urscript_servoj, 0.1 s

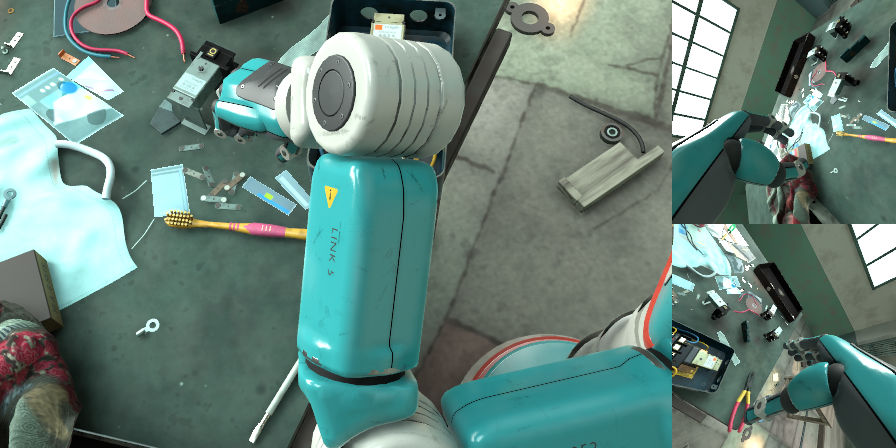R joints 117 44 -66 93 -100 104 -134, 376 -152 354, 0 0 -100, 100 0 0, 63, tips 10 -8 81, 14 69 82, 3 70 83, -8 70 80, -19 69 68. L joints 90 50 -49 116 63 -98 37, 380 149 286, 18 11 -98, -96 24 -15, 24, tips 10 -14 82, 16 -48 83, 4 -48 83, -6 -26 44, -14 -26 39. Torso joints 358. Camera 183 343 719, 25 -33 -91, -87 -50 -6
servoj([2.0489, 0.7699, -1.1581, 1.6306, -1.7417, 1.8130, -2.3394]) # right
rq_move(0) # right
set_thumb([0.010, -0.008, 0.081]) # right
set_index([0.014, 0.069, 0.082]) # right
set_middle([0.003, 0.070, 0.083]) # right
set_ring([-0.008, 0.070, 0.080]) # right
set_little([-0.019, 0.069, 0.068]) # right
servoj([1.5745, 0.8682, -0.8637, 2.0165, 1.1071, -1.7089, 0.6468]) # left
rq_move(160) # left
set_thumb([0.010, -0.014, 0.082]) # left
set_index([0.016, -0.048, 0.083]) # left
set_middle([0.004, -0.048, 0.083]) # left
set_ring([-0.006, -0.026, 0.044]) # left
set_little([-0.014, -0.026, 0.039]) # left
set_torso([0.358])

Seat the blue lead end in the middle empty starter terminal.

servoj([2.0511, 0.7680, -1.1579, 1.6268, -1.7417, 1.8143, -2.3412]) # right
servoj([1.4577, 0.9065, -0.9214, 2.1437, 0.9771, -1.5625, 0.6150]) # left
rq_move(204) # left
set_thumb([0.010, -0.016, 0.082]) # left
set_index([0.016, -0.045, 0.083]) # left
set_middle([0.004, -0.046, 0.083]) # left
set_ring([-0.006, -0.026, 0.043]) # left
set_little([-0.014, -0.025, 0.039]) # left
set_torso([0.357])
